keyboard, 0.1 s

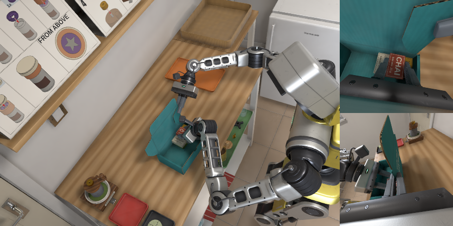R -134 1046 798, -41 47 -78, -86 9 50, 4. L -123 1139 739, -54 73 41, 60 0 80, 41. Base. Camera 1203, -13 79 60, 99 16 0

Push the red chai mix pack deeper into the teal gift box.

R> x4 L> a6 s7 x5
